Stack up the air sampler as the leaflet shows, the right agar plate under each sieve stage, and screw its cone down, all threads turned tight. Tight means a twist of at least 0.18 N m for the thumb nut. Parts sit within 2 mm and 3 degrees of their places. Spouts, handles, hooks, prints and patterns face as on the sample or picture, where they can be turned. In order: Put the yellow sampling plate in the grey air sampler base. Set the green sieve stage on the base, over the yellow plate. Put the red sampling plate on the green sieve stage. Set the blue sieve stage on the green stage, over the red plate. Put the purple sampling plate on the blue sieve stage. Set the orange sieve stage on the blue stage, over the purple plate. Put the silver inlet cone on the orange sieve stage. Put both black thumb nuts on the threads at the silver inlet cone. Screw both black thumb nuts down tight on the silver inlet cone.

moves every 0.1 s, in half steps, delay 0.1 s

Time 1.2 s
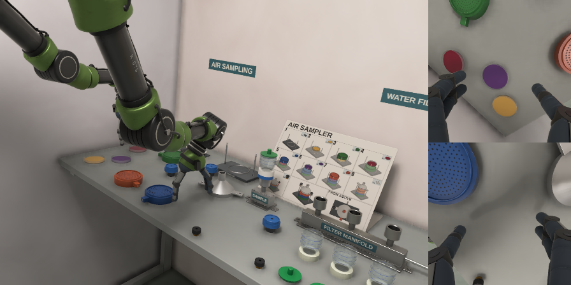C518 R489628523507599510587489548113t500435647i512565648m488565648e464553452 L417607605507597521494522403102t500560646i512441647m488441647e379533532

R376492417499528504500 L454510492479456500500
R379486414496524505500 L453510494480456501500
R380484413495522506500 L454510492480456501500
R383480409493520508500 L454510492480456501500
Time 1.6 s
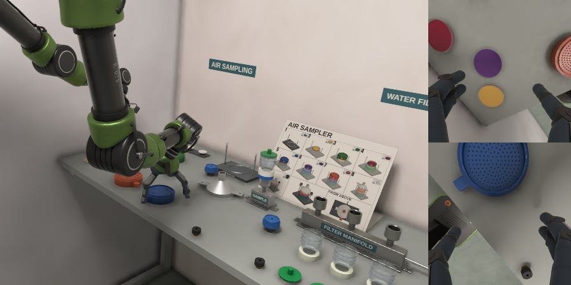C518 R469626510507599508594491533121t500430645i512569647m488569647e452562433 L410609604502599511518510402104t500561646i512440647m488440647e376530537

R384478408493518508500 L460508492483462501500
R385478409493518508500 L465506491486468501500
R387478408493518508500 L477502493492480501500
R388478409493518508500
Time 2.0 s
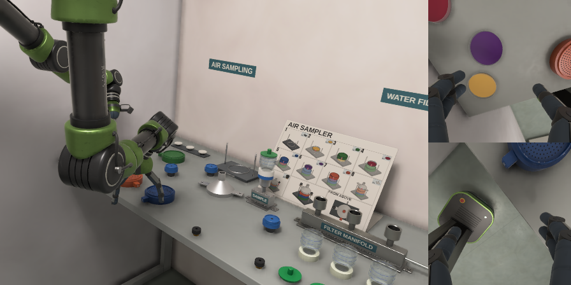C518 R450623496504600504597495523122t500430645i512569647m488569647e444565415 L403611603500600501538501407104t500561646i512440646m488440646e372527540

R400478417493516508500
R418482432495512506500 L500498494500498500500
R444488455
R471494475
